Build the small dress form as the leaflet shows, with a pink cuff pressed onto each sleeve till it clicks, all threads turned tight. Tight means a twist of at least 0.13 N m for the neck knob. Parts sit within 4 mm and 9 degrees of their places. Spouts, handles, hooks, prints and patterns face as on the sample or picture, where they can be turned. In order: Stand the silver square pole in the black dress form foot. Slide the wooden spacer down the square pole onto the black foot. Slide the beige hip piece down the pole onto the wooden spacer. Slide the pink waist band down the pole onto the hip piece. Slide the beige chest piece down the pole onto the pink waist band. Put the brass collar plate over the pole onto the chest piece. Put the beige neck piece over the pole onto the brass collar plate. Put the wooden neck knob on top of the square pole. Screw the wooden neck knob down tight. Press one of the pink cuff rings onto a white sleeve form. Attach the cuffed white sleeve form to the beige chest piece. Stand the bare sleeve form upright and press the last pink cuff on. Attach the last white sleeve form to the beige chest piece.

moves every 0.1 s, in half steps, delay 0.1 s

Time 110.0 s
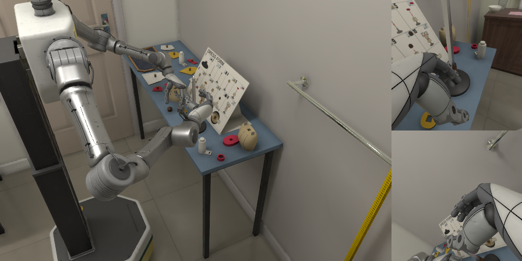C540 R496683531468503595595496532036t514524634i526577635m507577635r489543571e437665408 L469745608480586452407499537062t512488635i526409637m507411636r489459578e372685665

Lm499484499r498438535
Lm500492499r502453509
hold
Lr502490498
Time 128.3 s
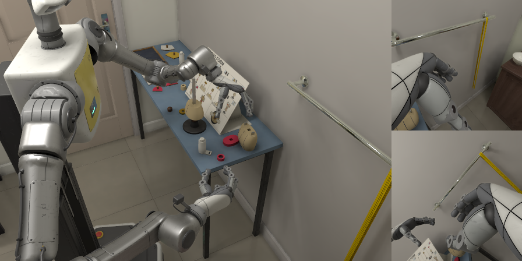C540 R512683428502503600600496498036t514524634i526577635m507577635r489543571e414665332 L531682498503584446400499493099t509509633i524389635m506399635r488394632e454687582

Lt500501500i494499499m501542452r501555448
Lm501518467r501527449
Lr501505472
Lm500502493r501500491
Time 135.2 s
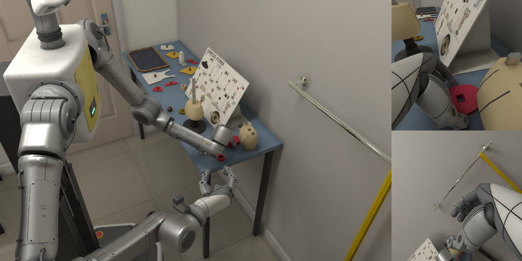C540 R512683428502503600600496498036t514524634i526577635m507577635r489543571e414665332 L538769561547585525548499412038t512492634i517422635m507453577r489456569e444706541

Lt501484499m500500497r500500497
Lt501484500m500500497r500500497
Lt501484500m500500497r500499497
Lt501484499m500500497r500499497
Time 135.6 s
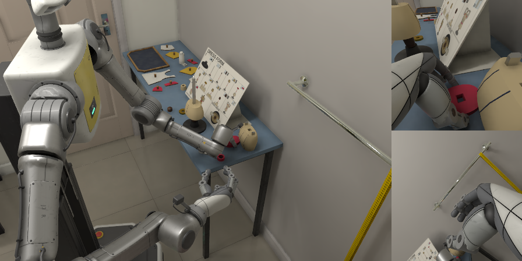C540 R512683428502503600600496498036t514524634i526577635m507577635r489543571e414665332 L538769561547585525548499412038t512491634i517421635m507453573r489456565e444706541

L490496499t501484499m500500497r500499497
L482488497t501484499m500500497
L473472490t501484499i501513498m500499498r500499498
L468456486t501484499m500499498e473514509
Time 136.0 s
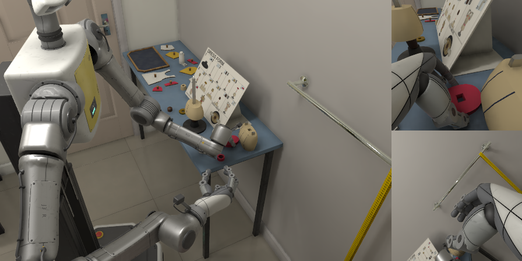C540 R512683428502503600600496498036t514524634i526577635m507577635r489543571e414665332 L536767561547585525548500412037t512491634i516421635m507453569r489455562e443707541

L468442489500502500500t501484499m500499499r500499499e470514516
L470432497500506500500t501485499e470512520
L475416508500512500500t501485499e471510529
L481400516500516500500t501485499e474508539
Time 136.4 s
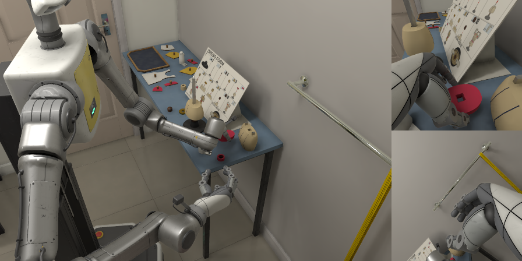C540 R512683428502503600600496498036t514524634i526577635m507577635r489543571e414665332 L530755558547585524545500411038t512490634i516420635m507452568r489454560e435711544

L483390522502518499500t501485499e482504543
L482390520502520499500t501485499e489498544
L482388520500520500500t501485499e495494543
L482388520501520502500t501485499e499496526
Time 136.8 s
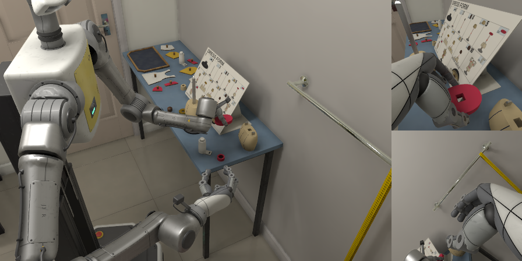C540 R512683428502503600600496498036t514524634i526577635m507577635r489543571e414665332 L527732562551585517532500405038t512490634i516420635m507452568r489454560e430712553

L481390523501520502500t501485499e501496513
L481390523500522500500t501485499e505498504
L479390524500524500500t501485499e507498500
L479392527502526499500t501485499e511496496
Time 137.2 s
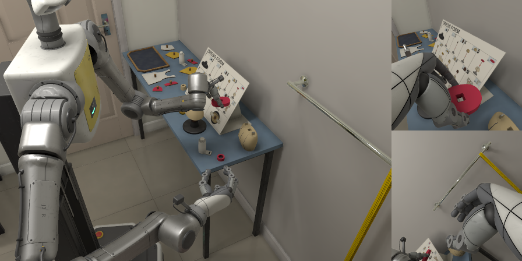C540 R512683428502503600600496498036t514524634i526577635m507577635r489543571e414665332 L523709565552585508517499401038t512490634i516420635m507452568r489454560e429711557

L476396530502532499500t501485499i502514497e513492506
L475404531500536500500t501485499e514494508
L473420532500536500500t500485499e510492520
L475440531501536497500t500485499e500492535
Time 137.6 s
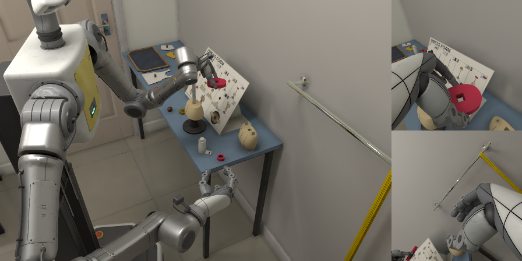C540 R512683428502503600600496498036t514524634i526577635m507577635r489543571e414665332 L518686571552585494489499401038t512490634i517421635m507452568r489454560e432710559

L475460531502538499500t500485499e484494547
L475476531500538500500t500485499e475496548
L476488530500538500500t500485499e464498545
L475496529499538498500t500485499e454498548
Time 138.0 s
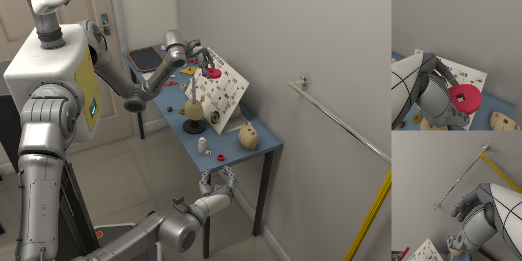C540 R512683428502503600600496498036t514524634i526577635m507577635r489543571e414665332 L513681577549585480462500408038t512490634i517421635m507452568r489454560e427709568

L475498529499538498500t500485499e447494560
L475500531500538500500t501485499e446492558
L474502534500538500500t501485499e448490550
L472502535497538499500t501485499
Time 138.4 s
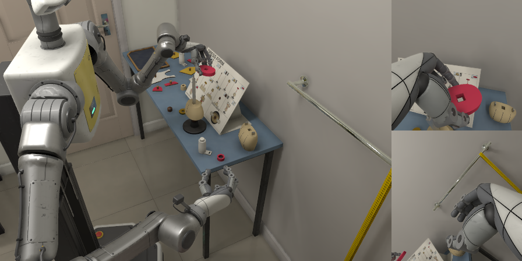C540 R512683428502503600600496498036t514524634i526577635m507577635r489543571e414665332 L508681581542585468440500420038t512490634i517421635m507452568r489454560e418708577

L471504534497538499500t501485499
L469504535499538498500t501485499
L469506537500538500500t501485499
L469508537500538500500t501485499
